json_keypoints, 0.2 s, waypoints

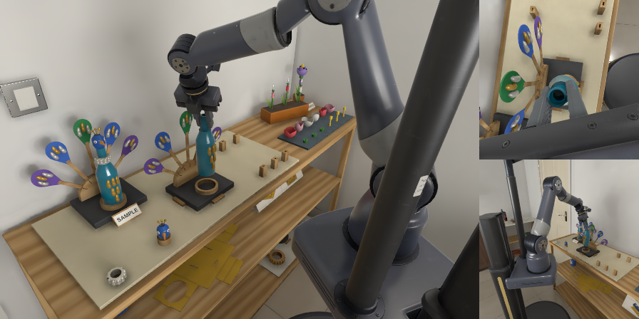R 471 305 262, 33 -23 -91, -58 -81 -1, 23. Base. Camera -302 481 625, 80 -29 -52, -33 -94 2
{"arm": {"points": [431.4, 333.2, 371.5, 483.8, 322.7, 262.0, 459.0, 288.0, 261.7]}, "base": [0.0, 0.0, 0.000]}

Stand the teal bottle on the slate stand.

{"arm": {"points": [431.4, 340.8, 339.8, 481.5, 325.1, 230.3, 457.8, 295.8, 230.1]}, "base": [0.1, -0.7, 0.000]}
